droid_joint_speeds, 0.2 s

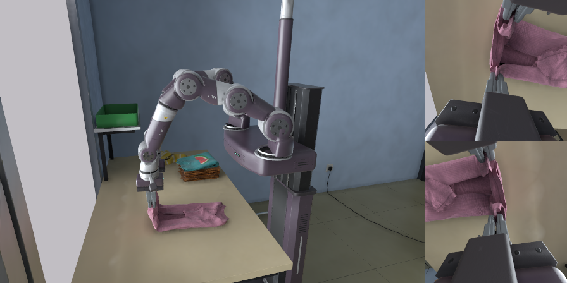R joints -12 36 42 74 14 27 -84, 472 -74 113, 1 12 -99, 99 -11 0, 7. L joints -14 57 5 92 16 25 -96, 490 51 111, 0 -12 -99, -99 10 -1, 5. Torso joints 808. Base. Camera 498 962 639, -25 -92 -30, -96 26 0

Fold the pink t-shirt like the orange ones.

[-0.05, -0.29, 0.12, 0.28, 0.05, -0.10, 0.00, 0.91, -0.02, -0.26, 0.08, 0.30, 0.07, -0.11, -0.06, 0.96, -0.001, 0.000, 0.000, 0.00]
